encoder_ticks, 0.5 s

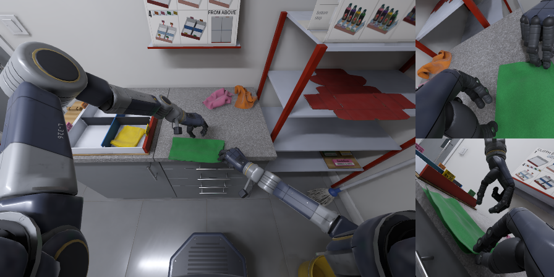R joints 78 41 -123 89 3 14 31, 475 -62 11, 48 48 -73, 51 52 68, 0, tips 13 36 126, 23 47 125, 7 51 125, -10 41 57, -21 41 52. L joints 14 103 -147 68 17 26 89, 571 46 72, 3 -6 -100, -38 92 -7, 27, tips 15 -26 124, 24 -68 125, 6 -68 125, -10 -40 66, -22 -39 59. Torso joints 652. Base. Head 0 52. Camera 108 0 636, 61 0 -79, 0 -100 0
2931,2515,652,3057,2082,2208,2403,0,13,36,126,23,47,125,7,51,125,-10,41,57,-21,41,52,2203,3218,378,2827,2239,2349,3061,27,15,-26,124,24,-68,125,6,-68,125,-10,-40,66,-22,-39,59,652,0,0,2048,2048,2640

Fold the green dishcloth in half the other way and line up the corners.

2929,2514,653,3055,2082,2208,2403,0,20,80,103,18,30,116,4,32,114,-10,43,56,-21,41,51,2068,3100,459,2566,2005,2561,3132,27,15,-26,124,24,-68,125,6,-68,125,-10,-40,66,-21,-39,59,651,0,0,2048,2047,2640
